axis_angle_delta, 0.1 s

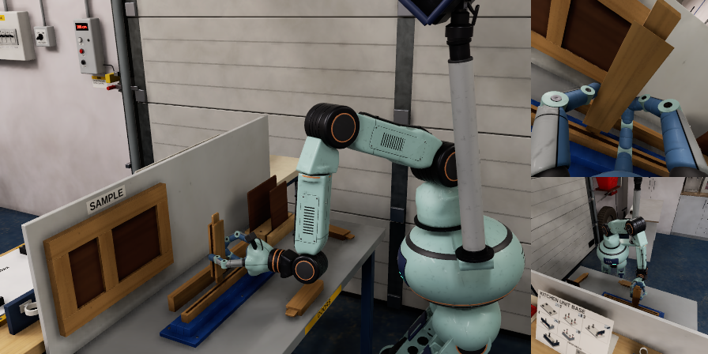R 538 226 151, 97 -24 -2, -24 -97 -2, 32, tips 0 -37 146, 7 16 139, -3 16 138. Base. Camera 135 1544 839, 19 -92 -33, -98 -19 -4

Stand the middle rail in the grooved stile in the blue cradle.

position: -0.1 0.0 -0.7; rotation: 0.45 0.66 -0.60 1.2; gripper: 1.7; thumb: 0.0 3.8 -1.8; index: -1.6 -2.2 -1.6; middle: 1.2 -2.2 -1.4
base: 0.0 0.0 0.0
